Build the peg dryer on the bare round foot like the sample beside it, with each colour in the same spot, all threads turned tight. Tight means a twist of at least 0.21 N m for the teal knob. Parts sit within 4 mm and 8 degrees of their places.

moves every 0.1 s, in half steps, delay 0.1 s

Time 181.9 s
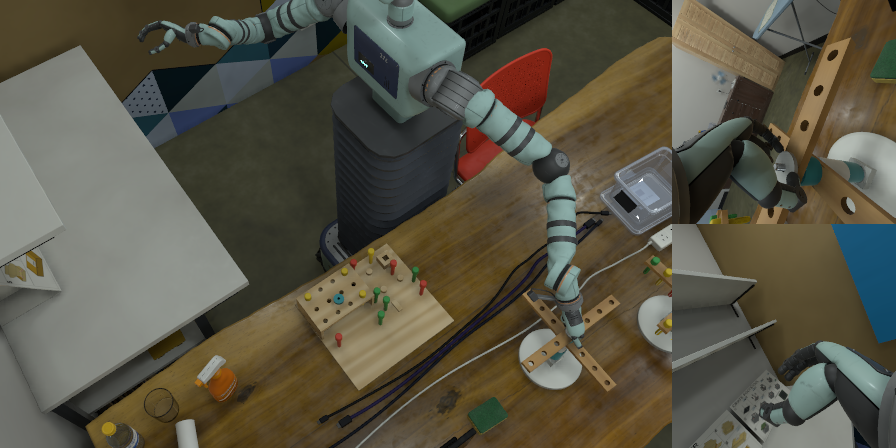C561 R363813569419523446442485580042t513512604i518567605m503567605e436853627 L642901390522597509469498595019t514483591i514440591m505462554e628838480

Lt500502500
Lt500503500i500498500
Lt500503500i500497500
Lt499505500i499493500m500501502
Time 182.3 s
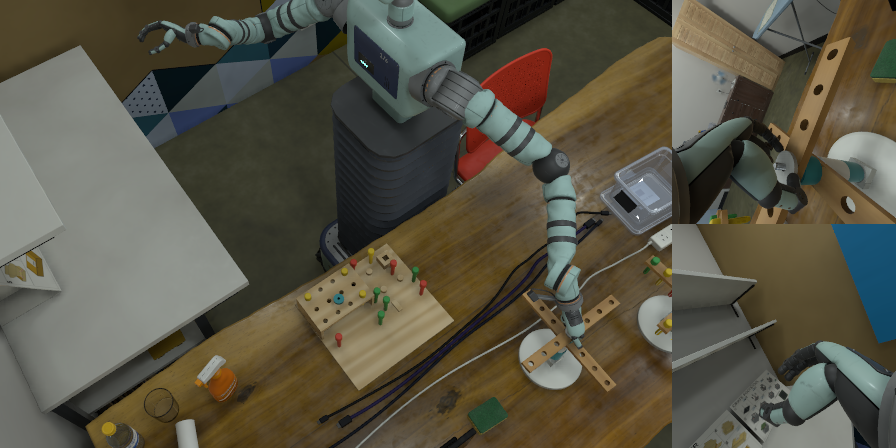C561 R363813569419523446442485580042t513512604i518567605m503567605e436853627 L642901390522597509469498595021t514485591i514439591m505462554e628838480

Lt499506500i499492500m500501504
Lt499504500m500500505
Lm500500505
L499494502m500500504
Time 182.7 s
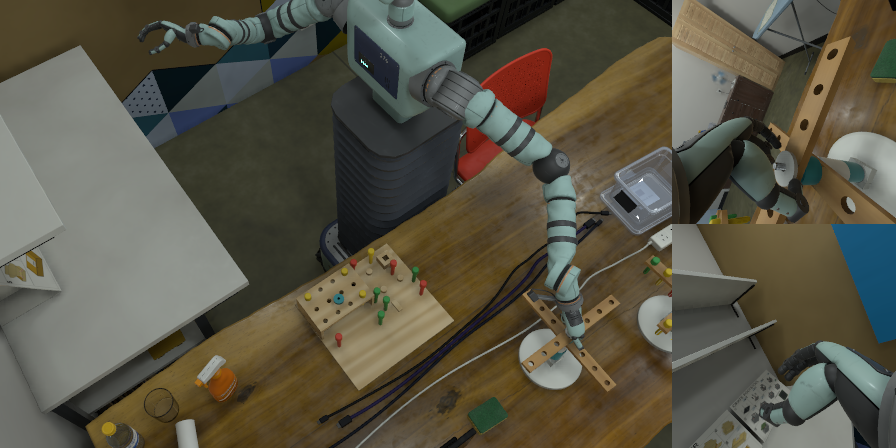C561 R363813569419523446442485580042t513512604i518567605m503567605e436853627 L642901390522597509469498595031t513491591i513432591m505463557e628838480

L496476499m500500503
L492456498m500500502
L494450500
L496454501
